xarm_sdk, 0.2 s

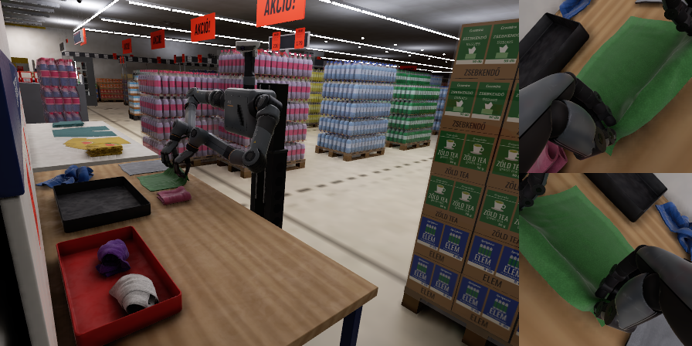R 401 -233 61, -16 1 -99, 97 21 -15, 3, tips 18 40 122, 25 59 124, 6 59 124, -13 54 121. L 411 -41 59, -16 1 -99, -94 31 15, 0, tips 17 -41 122, 24 -58 124, 6 -57 123, -13 -53 121. Base. Camera 1008 1384 537, -58 -76 -29, -80 60 4
right.set_servo_cartesian([400.7, -233.3, 61.3, -171.1, -2.4, 101.8])
right.set_gripper_position(23)
right.move_thumb(18.0, 39.7, 122.1)
right.move_index(24.6, 58.7, 124.5)
right.move_middle(5.6, 59.0, 124.2)
right.move_ring(-13.2, 53.5, 120.6)
left.set_servo_cartesian([410.6, -41.3, 59.1, 171.3, -2.4, -107.9])
left.set_gripper_position(1)
left.move_thumb(17.3, -40.8, 121.6)
left.move_index(24.5, -57.9, 124.3)
left.move_middle(5.6, -56.9, 123.3)
left.move_ring(-13.1, -53.3, 120.8)
base.move(0.0, 0.0, 0.0)

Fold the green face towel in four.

right.set_servo_cartesian([413.1, -235.3, 74.4, -166.7, -3.2, 101.6])
right.set_gripper_position(0)
right.move_thumb(18.9, 49.6, 118.6)
right.move_index(23.6, 49.8, 121.4)
right.move_middle(5.6, 55.5, 122.7)
right.move_ring(-13.2, 53.3, 120.5)
left.set_servo_cartesian([424.2, -40.4, 72.2, 166.6, -3.3, -107.6])
left.set_gripper_position(0)
left.move_thumb(18.5, -49.6, 118.4)
left.move_index(23.5, -49.5, 121.2)
left.move_middle(5.6, -55.1, 122.6)
left.move_ring(-13.3, -53.2, 120.9)
